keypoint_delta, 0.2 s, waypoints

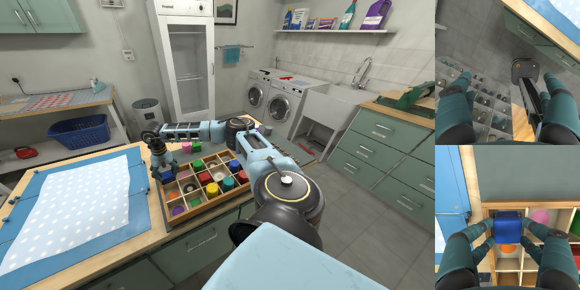R -228 509 432, 0 100 0, 89 0 45, 41, tips 18 -29 131, 19 29 131, -19 29 131, -19 -28 131. L -431 245 -150, 0 100 0, 54 0 84, 112, tips 19 66 131, 19 -66 131, -19 -66 131, -19 66 131. Base. Head -57 38. Camera 584, 0 62 78, 100 0 0

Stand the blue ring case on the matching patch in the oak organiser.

R501506501513501506485501492t500506499i500491498m500490498r500510498 L500500500 B500500500 E500500
